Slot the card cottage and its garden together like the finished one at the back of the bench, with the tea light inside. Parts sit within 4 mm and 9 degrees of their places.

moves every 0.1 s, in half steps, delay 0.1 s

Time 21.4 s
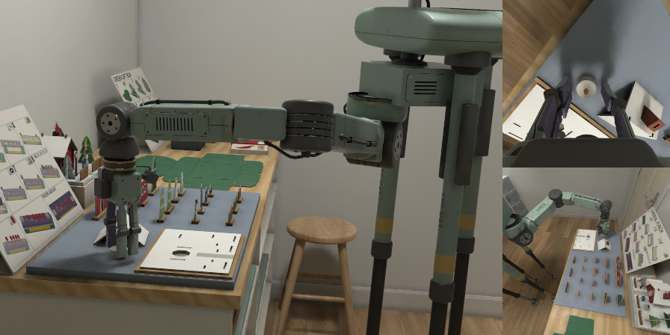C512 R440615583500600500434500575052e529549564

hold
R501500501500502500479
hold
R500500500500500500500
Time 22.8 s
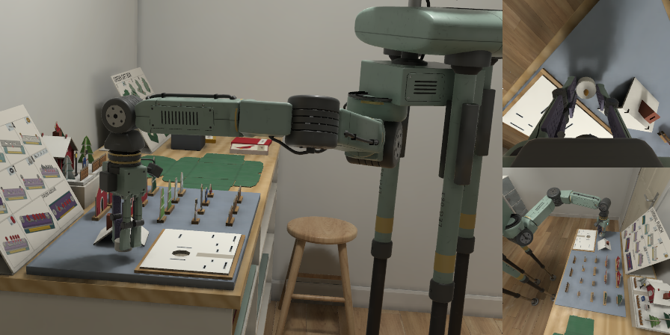C512 R444610583500600500429500570034e531546564

R548486506501464499500e540474489
R547490507501466499500
R548492506501466499500
R548492506501464499500
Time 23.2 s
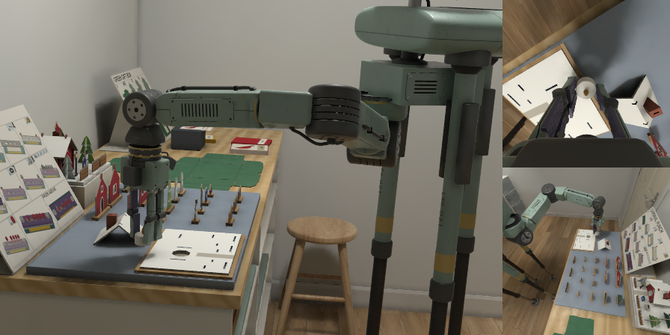C512 R453608585500600500413500550034e540541561

R547494505501464499500e540496489
R547496507499466499500e538510485
R545498506500466500500
R545504506501464499500
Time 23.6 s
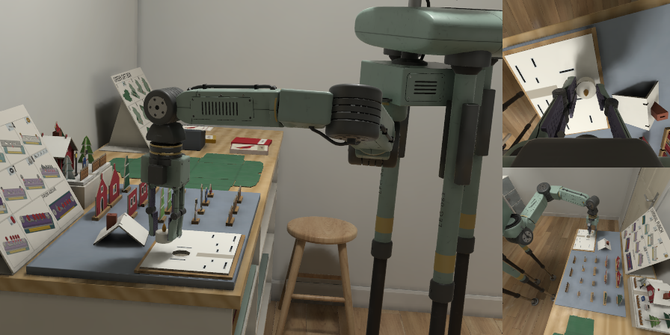C512 R463606586500600500403500526034e548541558

R544510505501466499500
R530520504500480500500
R511526503
R501520499501498499500
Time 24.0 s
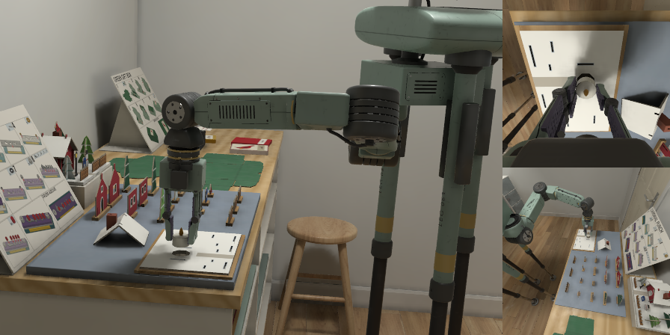C512 R471609587499600500400499507034e556541557

R499508499
hold
hold
R500506500499502501500
R500512500
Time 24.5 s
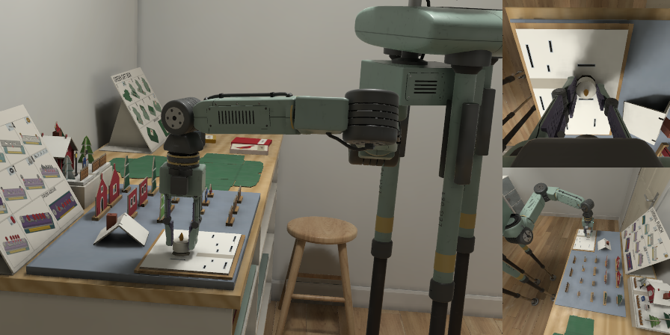C512 R471611587500600501400500506034e556542556

R501514501499500501500
R499512501
R500510500
R500508500
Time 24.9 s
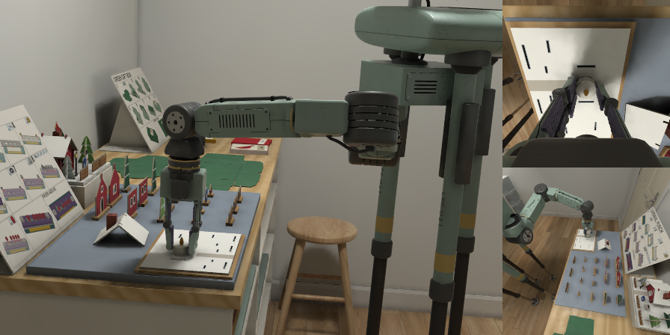C512 R471614587499600500400499507034e556543556

hold
R500502500
hold
hold
R500500500500500500512
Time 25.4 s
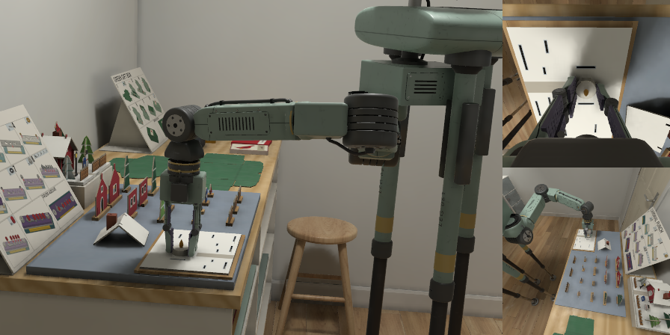C512 R471615587499600500400499507034e555544556

hold
hold
hold
hold
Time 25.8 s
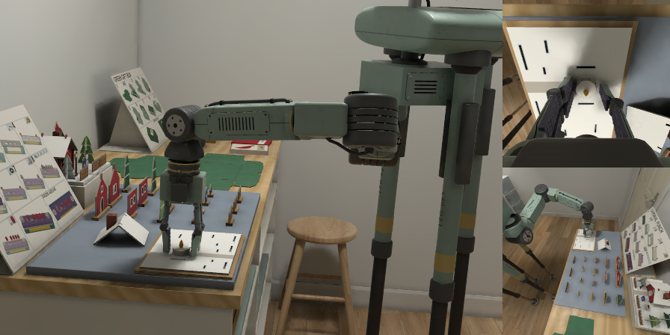C512 R471615587499600500400499507046e555544556

hold
R501484504500500500474e500484506
R504468510
R512452533
R519446557e497486506
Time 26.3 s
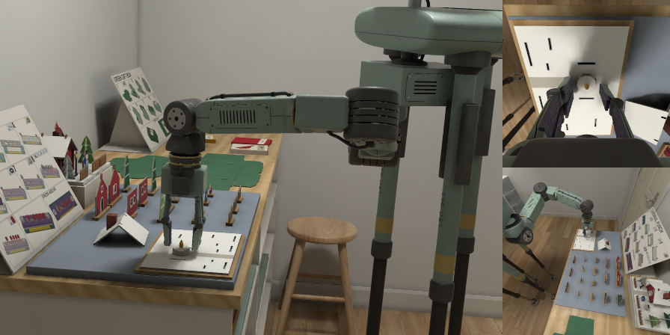C512 R471610589499600500400499507046e556541556

R525452579e490500501
R530464591
R533478596
R535482601e466508505
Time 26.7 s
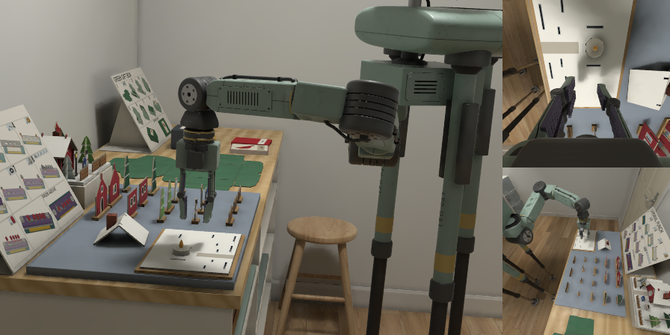C512 R477601605499600499400499507034e555539557

R535488601e455516508
R535492598e456496515
R533496596501500499500
R535500601
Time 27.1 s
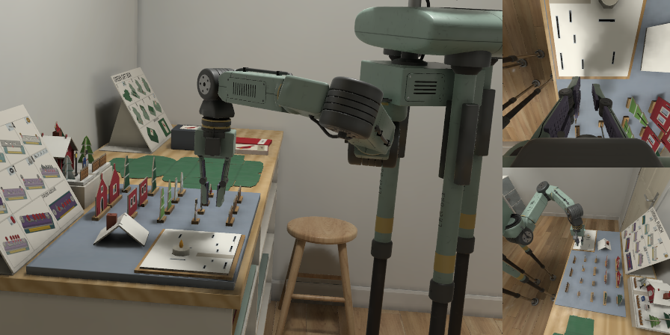C512 R484599626499600499400499507020e547539559

R533512599
R532524592
R523548569503498497500
R514566543
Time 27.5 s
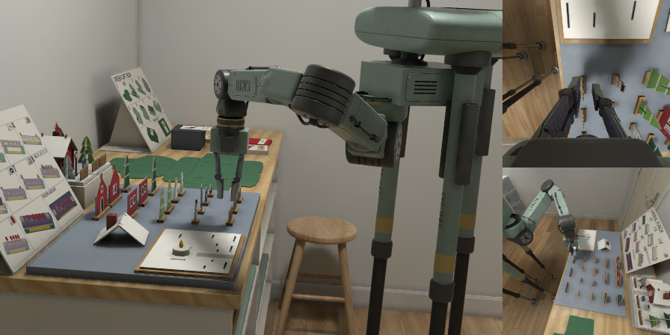C512 R491602646499600499400499507020e535535566

R506562517501500499500e476516507
R501544504
R500522500
hold
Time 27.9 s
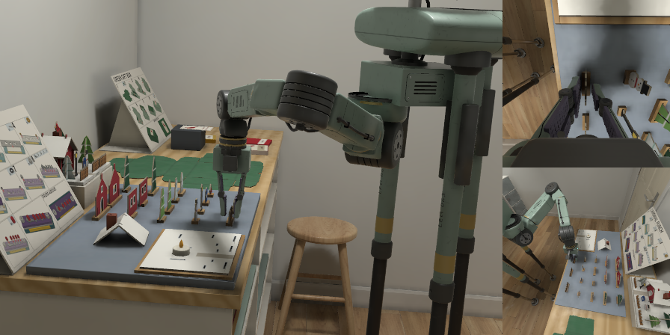C512 R492614650500600500400500506020e528537568

hold
hold
R500500500500500500480
hold
hold
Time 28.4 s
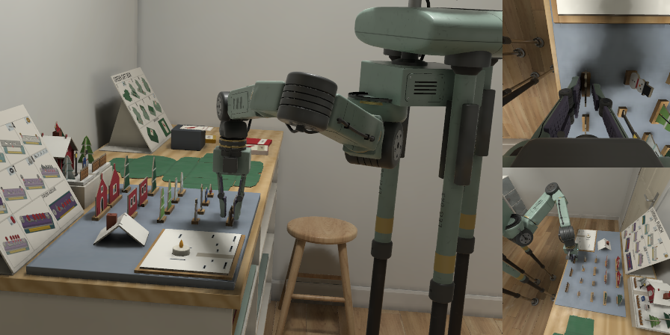C512 R492614650500600500400500506019e528538568

hold
hold
hold
hold
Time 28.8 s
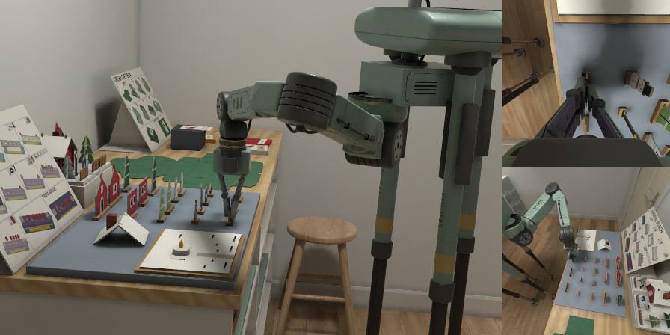C512 R492614650500600500400500506003e528538568

hold
R500490500
R499474499
R499466479
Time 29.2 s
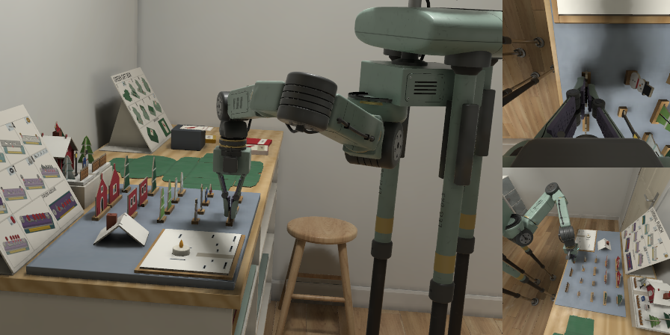C512 R492613650500600500400500507002e528538568

R502466445500500500500
R504476415500500497500
R502484400500500494500e585512461
R502490394499500493500
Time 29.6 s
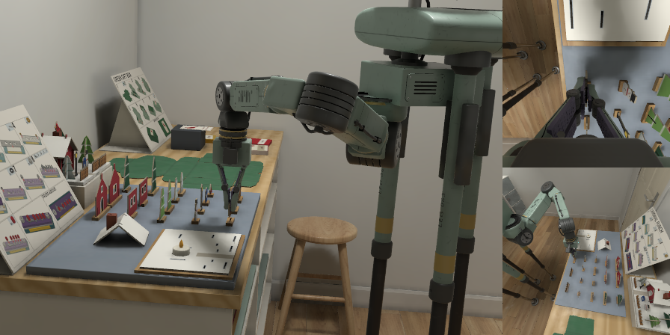C512 R493607640501600500400501507002e539538563

R502494394497500494500
R502496394497500494500
R501496393
R501498393499500496500e562512489
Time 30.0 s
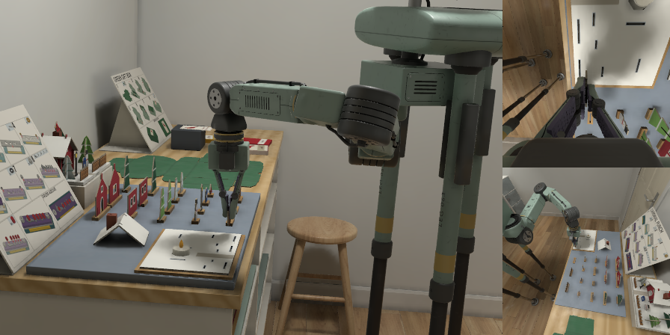C512 R493605617505600500400505507002e556542556

R501500393497502494500e554508492
R502500391497502494500e545510495
R501502393499500496500e541510496
R501504395499500496500e534508497
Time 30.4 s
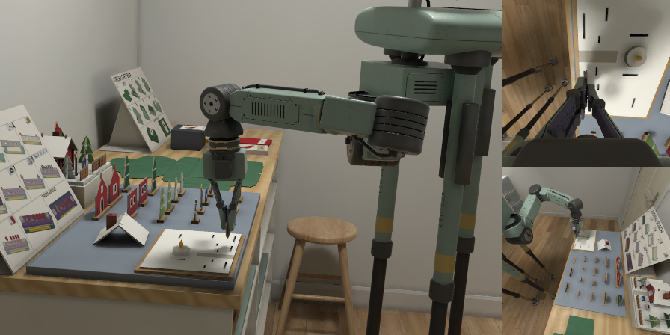C512 R493605595509600500401509507002e569545554

R501508404497500494500
R502516425
R500528460
R499526487
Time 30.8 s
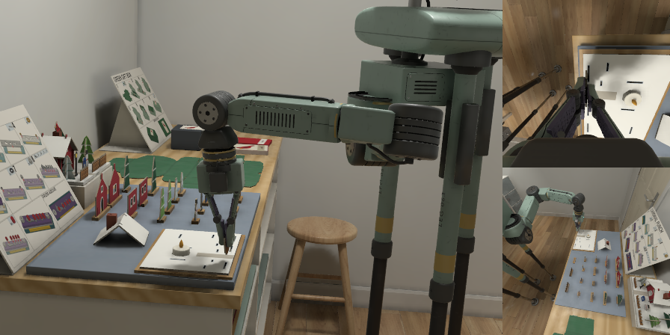C512 R494606575512599500401512507002e574547553

hold
R499504501
hold
hold
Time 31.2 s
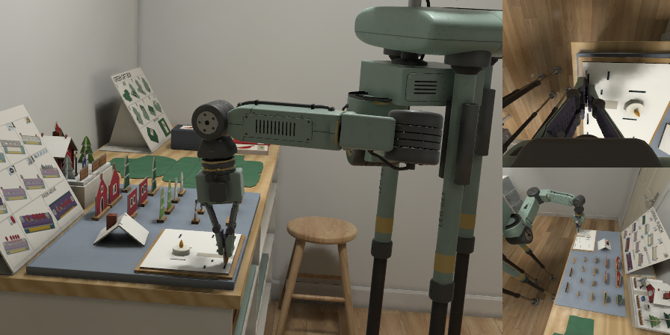C512 R494610573512599499401512507002e574549553

hold
R500506500
R500514500
R497512500
R494504500
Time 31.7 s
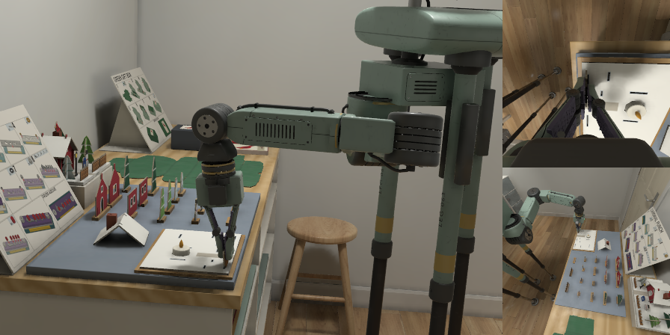C512 R494612573512599499401512507002e574550553

R492502500
R493502501
R497502500501500510500
R501502501503502520500
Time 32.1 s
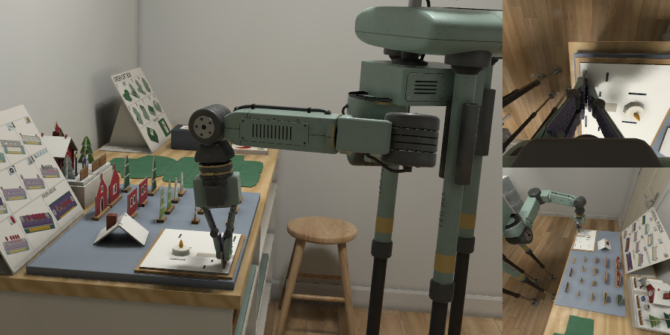C512 R493612573512599499401512507002e573550553

R506504500501502521500
R506508500500500514500
R503508500e520504500
R503506500501500501500e507498501
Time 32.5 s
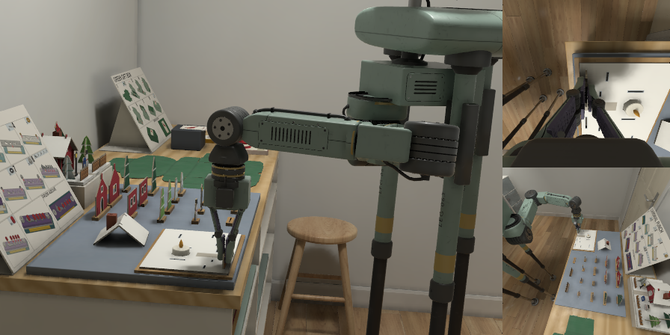C512 R494613573500600499400500507002e581554552

hold
R500502500
hold
hold
R500500500500500500510
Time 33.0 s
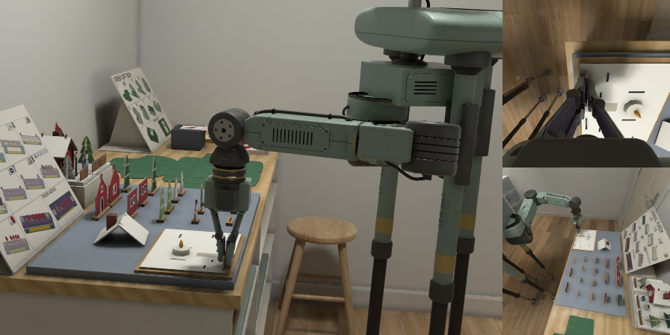C512 R494614573500600500400500507002e582553553

R500500500500500500508
hold
hold
hold
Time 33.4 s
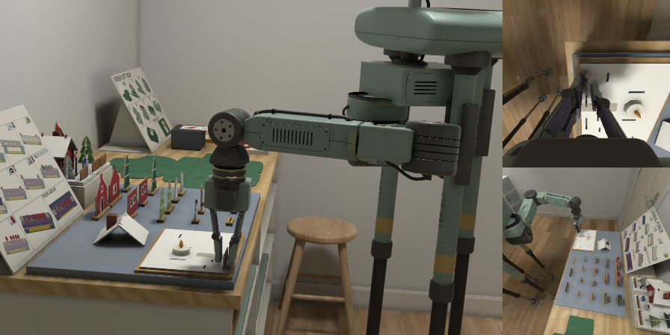C512 R494614573500600500400500507014e582553553

hold
R500484500500500500506
R501464504
R501446521
R501436544
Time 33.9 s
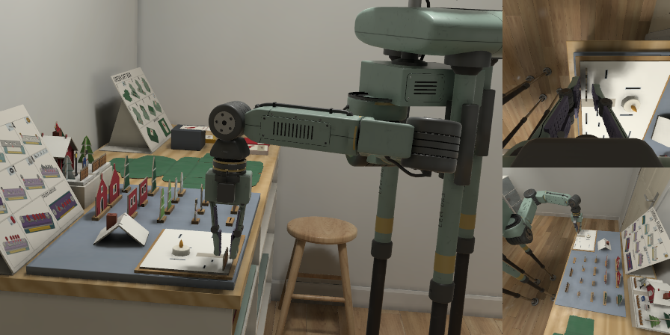C512 R494609574500600500400500507020e582552553

R498446572e477462505
R498464592e467460507
R499478605
R501484606
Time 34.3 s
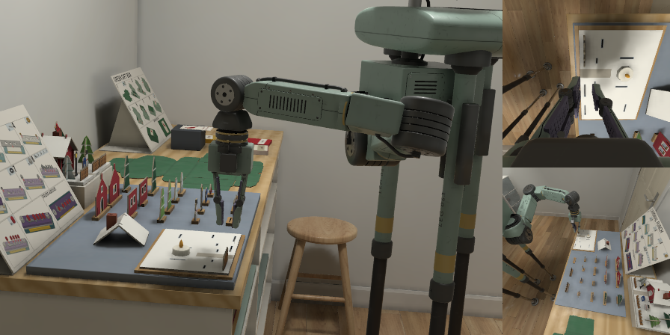C512 R494599590500600499400500507020e578544554

R501490609
R501494606
R499498607e432468516
R499498605e422486515
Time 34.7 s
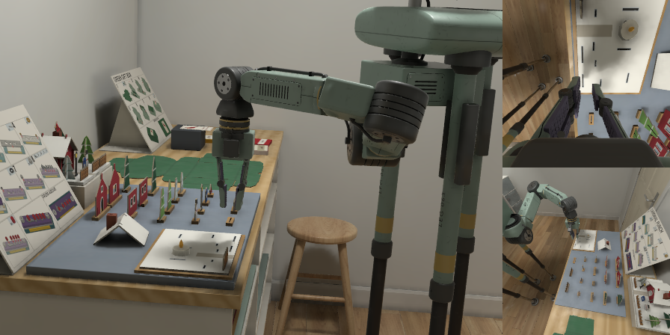C512 R494597613500600499400500507020e566539556

R501500606e408506515
R499504610
R499506610
R501508606
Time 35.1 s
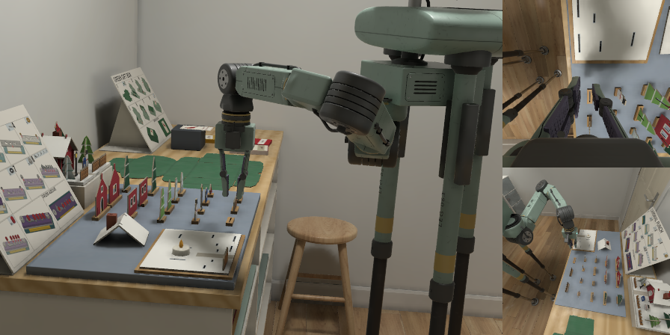C512 R494597635500600499400500507020e548536560

R501510606503498500500
R498516606e395508556
R499524605e395518561
R499534599
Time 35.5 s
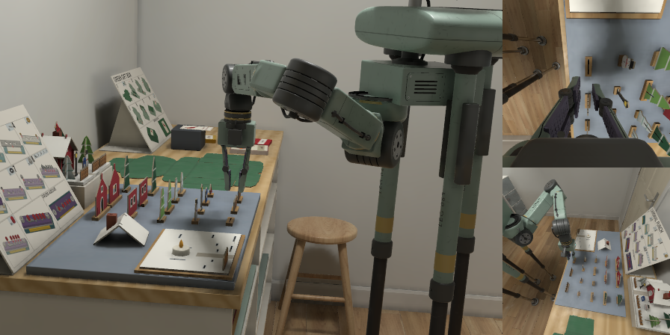C512 R494600658500600500400500506020e527533571

R499548582
R499558562
R500556534e469500534
R497542511e491486520
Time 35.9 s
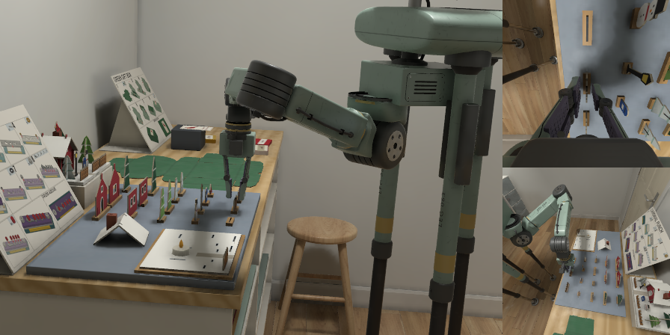C512 R494610674500600500400500506020e510535585

R499522499
hold
hold
hold
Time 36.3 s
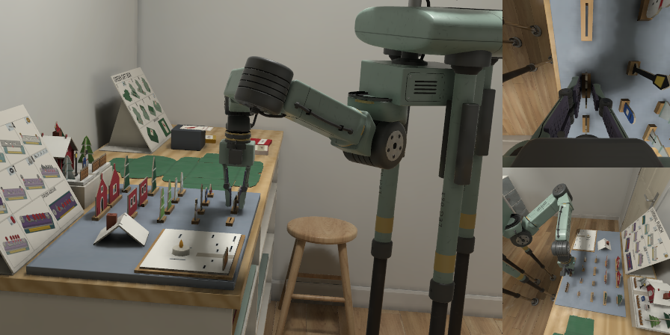C512 R494614674500600500400500506020e508534587

R500500500500500500480
hold
hold
hold
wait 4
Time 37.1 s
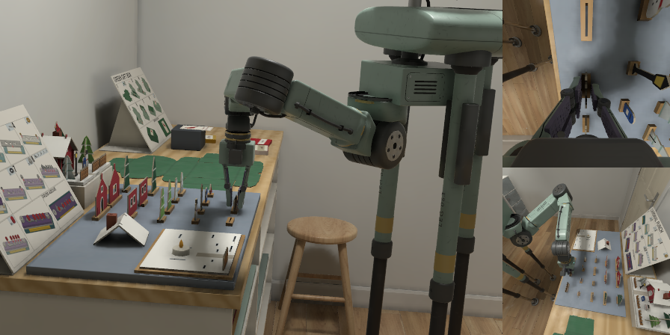C512 R494614674500600500400500506012e508534587

hold
hold
R500498500
R500484500
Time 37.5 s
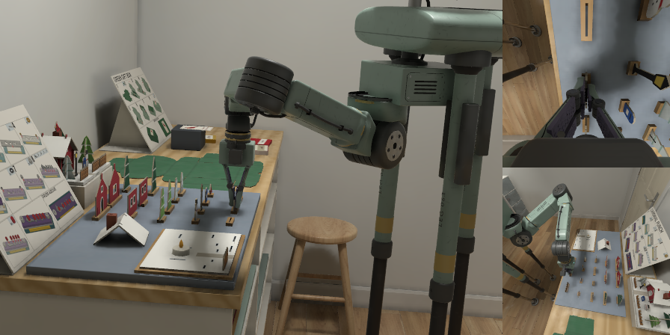C512 R494614674500600500400500506002e509534587

R500468494
R500464463499500499500
R501470426499500496500
R502480402500500494500e581510423
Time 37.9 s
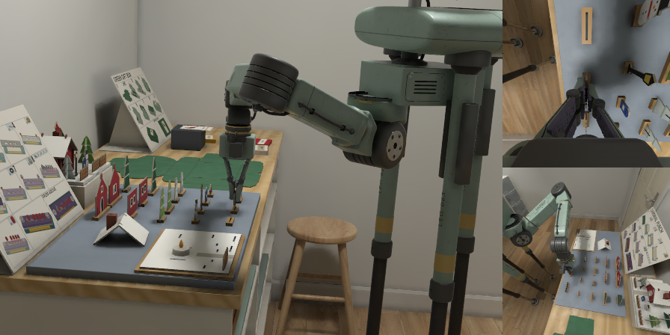C512 R494609671500600500400500506002e512532584

R502488394500500494500e590516423
R502494394499500496500e590518434
R502494391497500494500e592520437
R502496394497502494500e587518451
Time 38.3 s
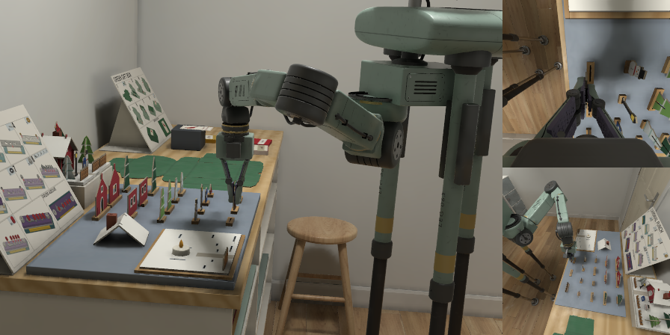C512 R494606650503600501400503506002e530536568

R501498393499502493500
R501500393
R502500391499500496500
R501500390497500494500
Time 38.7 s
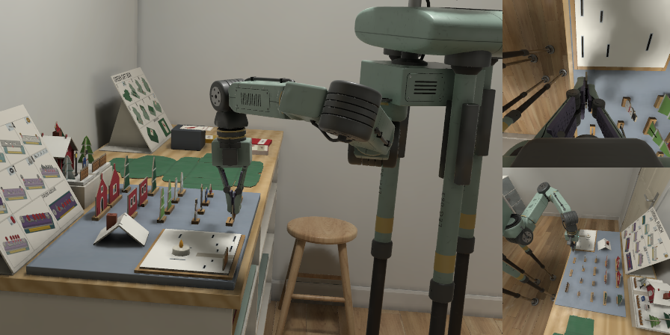C512 R495605627507600501401507507002e549541558

R502502394497500494500e565510486
R501506398499500496500
R499512408499500496500
R500522443
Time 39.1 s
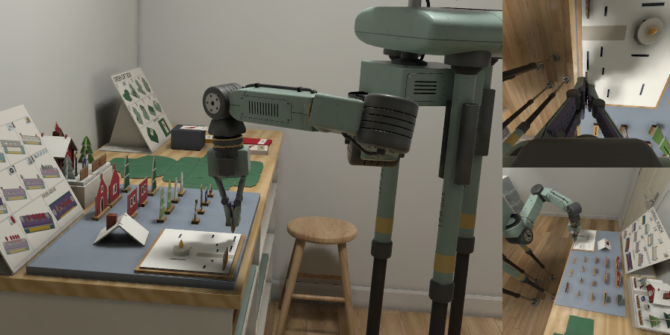C512 R495606605511599500401511507002e564545554

R500528477
R499520496
R499508501
hold
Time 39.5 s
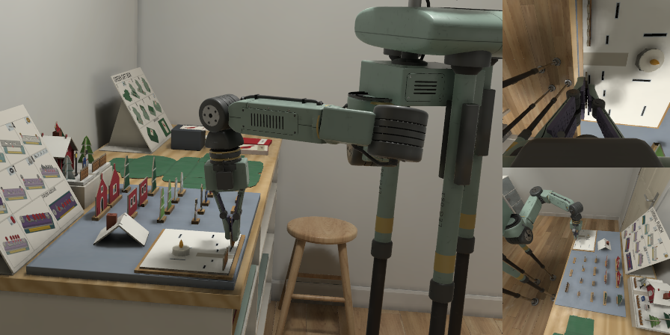C512 R496610597512599500401512507002e567548553

hold
R500500500
hold
R499504499
R497512500
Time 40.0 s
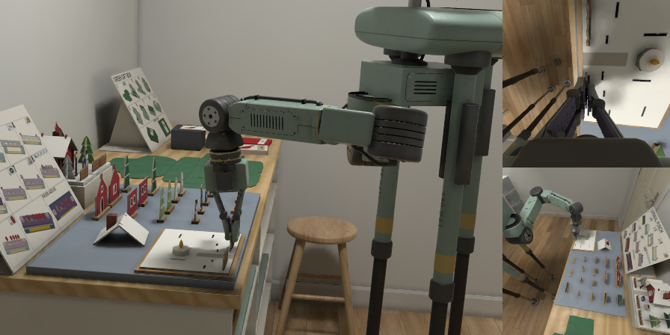C512 R496610597512599500401512507002e567548553

R496514501
R494508500
R492504500
R492504500
